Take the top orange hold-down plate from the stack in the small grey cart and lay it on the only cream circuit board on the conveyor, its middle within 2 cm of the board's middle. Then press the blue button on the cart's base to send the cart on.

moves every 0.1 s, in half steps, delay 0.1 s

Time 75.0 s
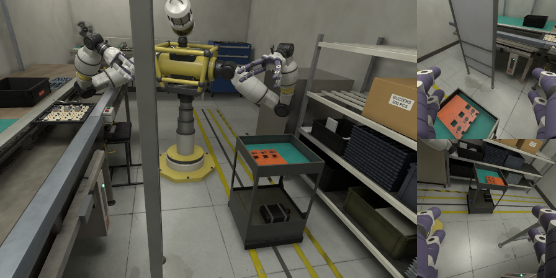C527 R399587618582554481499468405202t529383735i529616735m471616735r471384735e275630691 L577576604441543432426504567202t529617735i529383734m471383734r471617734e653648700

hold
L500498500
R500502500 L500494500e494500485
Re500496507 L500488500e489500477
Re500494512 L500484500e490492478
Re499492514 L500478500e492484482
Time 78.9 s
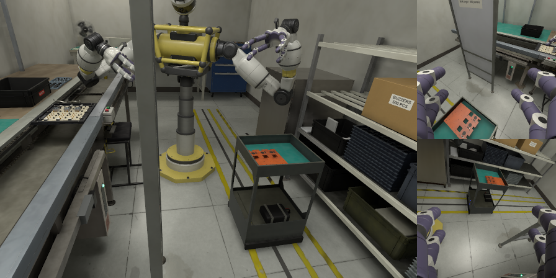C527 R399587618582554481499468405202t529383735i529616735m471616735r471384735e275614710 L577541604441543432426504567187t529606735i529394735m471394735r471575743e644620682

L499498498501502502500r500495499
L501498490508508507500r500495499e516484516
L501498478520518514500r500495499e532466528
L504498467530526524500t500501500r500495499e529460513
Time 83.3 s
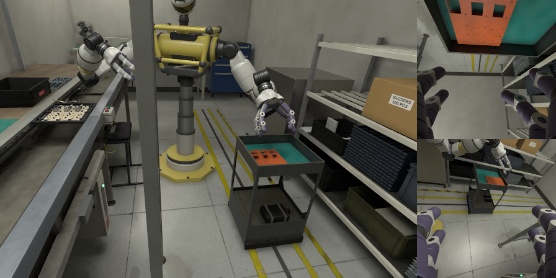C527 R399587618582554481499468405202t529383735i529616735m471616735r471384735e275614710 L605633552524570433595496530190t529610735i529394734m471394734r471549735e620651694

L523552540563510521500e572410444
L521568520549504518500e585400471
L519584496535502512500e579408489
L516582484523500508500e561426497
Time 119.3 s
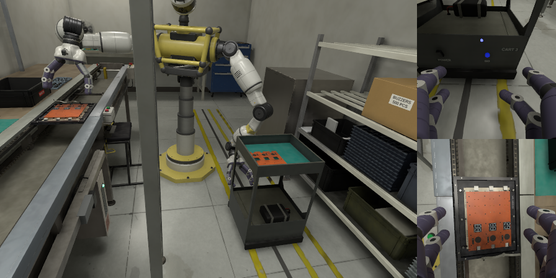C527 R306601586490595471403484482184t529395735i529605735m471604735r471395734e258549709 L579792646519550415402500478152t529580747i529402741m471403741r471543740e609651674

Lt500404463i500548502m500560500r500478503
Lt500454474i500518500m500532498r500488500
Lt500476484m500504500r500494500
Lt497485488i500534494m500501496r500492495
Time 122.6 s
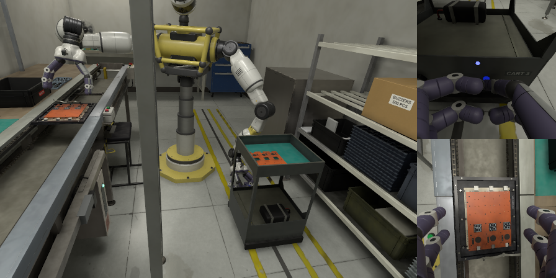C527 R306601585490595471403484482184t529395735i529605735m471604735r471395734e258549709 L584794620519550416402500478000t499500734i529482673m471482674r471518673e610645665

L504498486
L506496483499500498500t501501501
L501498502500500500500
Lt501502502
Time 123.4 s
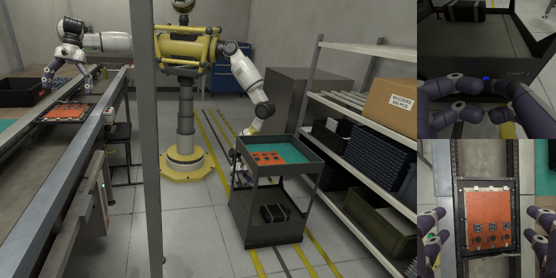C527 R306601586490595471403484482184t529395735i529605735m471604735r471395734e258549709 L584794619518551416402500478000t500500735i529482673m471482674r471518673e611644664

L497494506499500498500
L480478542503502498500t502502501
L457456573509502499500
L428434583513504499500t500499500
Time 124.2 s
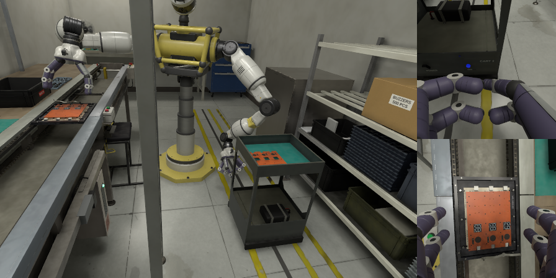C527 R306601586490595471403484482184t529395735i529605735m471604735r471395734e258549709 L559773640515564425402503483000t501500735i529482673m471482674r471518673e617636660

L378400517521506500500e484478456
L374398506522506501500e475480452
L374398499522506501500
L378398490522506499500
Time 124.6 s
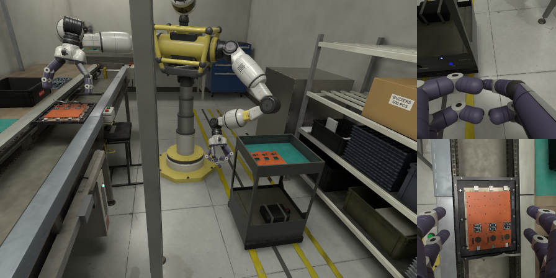C527 R306601585490595471403484482184t529395735i529605735m471604735r471395734e258549709 L532751644512577437401506488000t500500735i529482673m471482674r471518673e614630650

L377394479523506500500
L385394465526506501500
L399400450525506499500
L434420434522506501500
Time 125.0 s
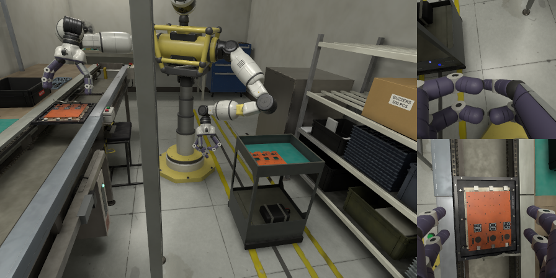C527 R306601585490595471403484482184t529395735i529605735m471604735r471395734e258549709 L507728639510588453400508494000t500500735i529482673m471482674r471518673e605624637

L473448433517504502500
L491474457
L497492488
hold
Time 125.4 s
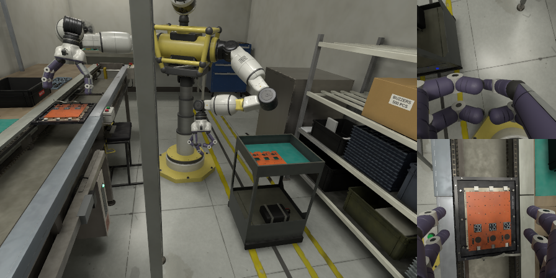C527 R306601585490595471403484482184t529395735i529605735m471604735r471395734e258549709 L501719629509592462400509497000t500501735i529482673m471482674r471518673e603613628

hold
L500502500
hold
hold
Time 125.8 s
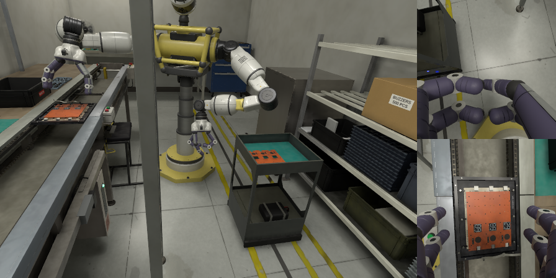C527 R306601585490595471403484482184t529395735i529605735m471604735r471395734e258550709 L501719629508592461400508497000t500501735i529482673m471482674r471518673e603613628

hold
hold
hold
hold
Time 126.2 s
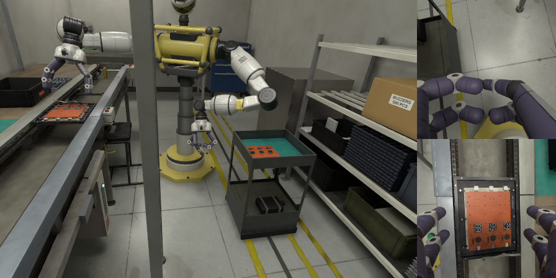C527 R306601585490595471403484482184t529395735i529605735m471604735r471395734e258550709 L501719629508592461400508497000t500501735i529482673m471482674r471518673e603613628

hold
hold
hold
hold
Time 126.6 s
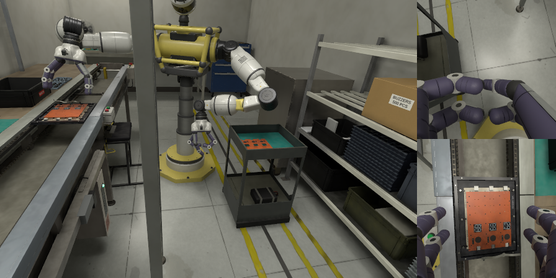C527 R306601585490595471403484482184t529395735i529605735m471604735r471395734e258550709 L501719629508592461400508497000t500501735i529482673m471482674r471518673e603613628

hold
hold
hold
hold
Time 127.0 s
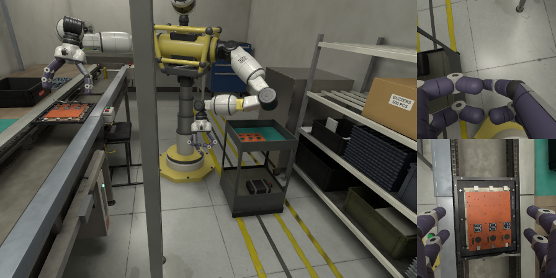C527 R306601585490595471403484482184t529395735i529605735m471604735r471395734e258550709 L501719629508592461400508497000t500501735i529482673m471482674r471518673e603613628

hold
hold
hold
hold
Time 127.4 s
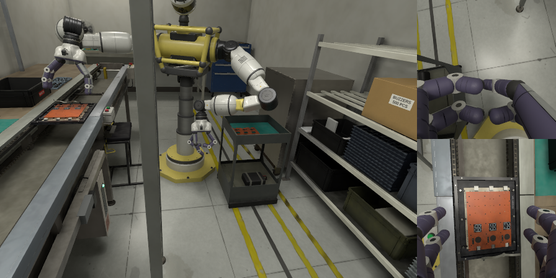C527 R306601585490595471403484482184t529395735i529605735m471604735r471395734e258550709 L501719629508592461400508497000t500501735i529482673m471482674r471518673e603613628

hold
hold
hold
hold
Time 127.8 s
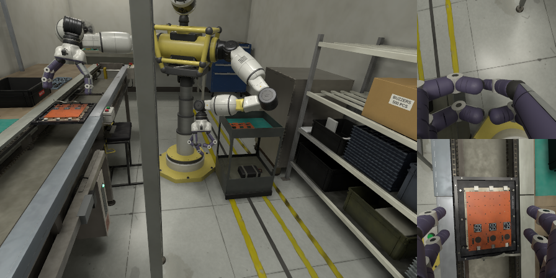C527 R306601585490595471403484482184t529395735i529605735m471604735r471395734e258550709 L501719629508592461400508497000t500501735i529482673m471482674r471518673e603613628

hold
hold
hold
hold
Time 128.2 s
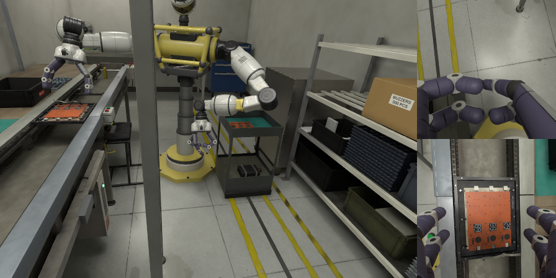C527 R306601585490595471403484482184t529395735i529605735m471604735r471395734e258550709 L501719629508592461400508497000t500501735i529482673m471482674r471518673e603613628

hold
hold
hold
hold
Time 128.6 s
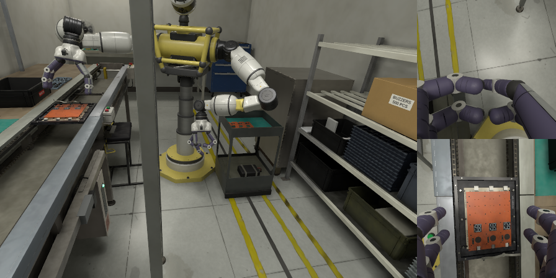C527 R306601585490595471403484482184t529395735i529605735m471604735r471395734e258550709 L501719629508592461400508497000t500501735i529482673m471482674r471518673e603613628

done
